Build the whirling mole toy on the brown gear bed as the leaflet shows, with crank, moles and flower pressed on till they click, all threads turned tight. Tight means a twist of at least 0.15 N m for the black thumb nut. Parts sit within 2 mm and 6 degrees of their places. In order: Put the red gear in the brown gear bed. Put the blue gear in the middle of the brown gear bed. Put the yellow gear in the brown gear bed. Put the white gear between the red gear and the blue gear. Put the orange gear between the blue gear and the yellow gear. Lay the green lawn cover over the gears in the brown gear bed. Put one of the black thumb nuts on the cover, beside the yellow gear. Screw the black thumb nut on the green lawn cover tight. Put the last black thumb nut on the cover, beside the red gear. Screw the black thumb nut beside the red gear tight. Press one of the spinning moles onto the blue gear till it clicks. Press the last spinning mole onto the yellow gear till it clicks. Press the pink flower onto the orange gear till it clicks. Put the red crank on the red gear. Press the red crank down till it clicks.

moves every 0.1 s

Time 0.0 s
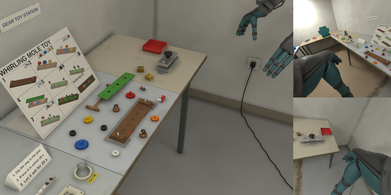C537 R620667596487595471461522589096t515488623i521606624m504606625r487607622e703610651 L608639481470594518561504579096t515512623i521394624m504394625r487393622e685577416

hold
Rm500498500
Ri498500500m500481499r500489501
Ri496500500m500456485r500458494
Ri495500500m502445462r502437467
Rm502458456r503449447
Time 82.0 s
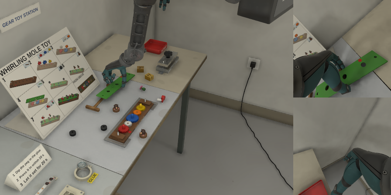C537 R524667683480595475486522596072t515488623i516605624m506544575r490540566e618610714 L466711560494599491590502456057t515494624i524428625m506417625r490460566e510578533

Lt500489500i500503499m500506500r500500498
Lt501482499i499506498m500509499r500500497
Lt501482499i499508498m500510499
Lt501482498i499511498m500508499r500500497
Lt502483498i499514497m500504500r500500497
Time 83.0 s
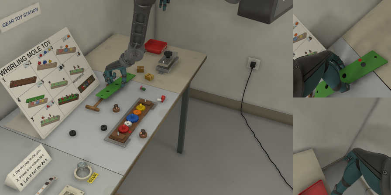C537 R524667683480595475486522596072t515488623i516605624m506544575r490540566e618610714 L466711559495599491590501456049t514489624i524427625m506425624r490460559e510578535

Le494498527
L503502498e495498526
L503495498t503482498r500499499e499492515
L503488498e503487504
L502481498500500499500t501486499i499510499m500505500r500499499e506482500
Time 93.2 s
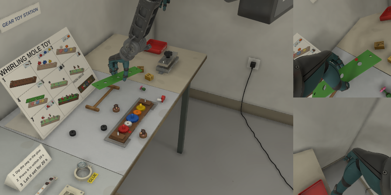C537 R524667683480595475486523596072t515488623i516605624m506544575r490540566e618610714 L471698554494600494569500428049t515486625i523422626m506422625r490458556e521569517

L502499493501510499500e520517462
L501500493500509501500
L500500493500509501500e509508486
L501500493500509500500e502501498
L502500493500509500500
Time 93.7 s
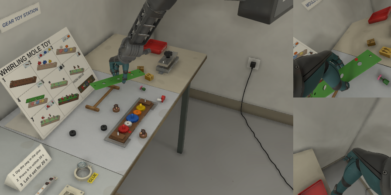C537 R524667683480595475486523596072t515488623i516605624m506544575r490540566e618610714 L472698550493600496557500418049t515486625i523422626m506422625r490458556e527575505

L502500493500509500500
L503500492500512500500
L504500489500517499500
L504500487500519499500
L503500487501519500500
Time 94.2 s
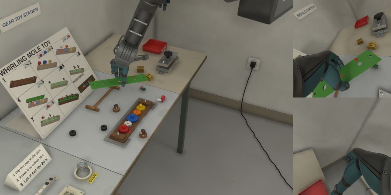C537 R524667683480595475486522596072t515488623i516605624m506544575r490540566e618610714 L474698545493600498532500405049t515486625i523422626m506422625r490458556e522571514

L504500487501518500500
L504500487500519499500
L503500487500519499500
L503500487500519500500
L504501486500518499500e493506508
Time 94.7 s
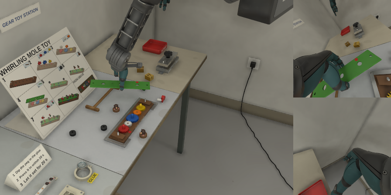C537 R524667683480595475486522596072t515488623i516605624m506544575r490540566e618610714 L476698538494600501498501400049t515486625i523422626m506422625r490458556e519573518

L504501486500518499500
L503500487500519499500
L503500487500519500500
L504500487500518500500
L504500487500518499500
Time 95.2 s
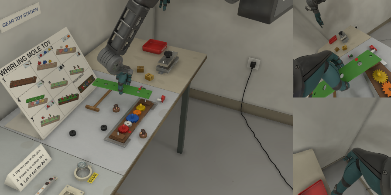C537 R524667683480595475486522596072t515488623i516605624m506544575r490540566e618610714 L478698531496600503465501406049t515486625i523422626m506422625r490458556e516577520

L503500487500519499500
L503500487500519500500t502482497r500499499
L503500487500519500500
L504500487500519499500
L504500487499518499500e498508499
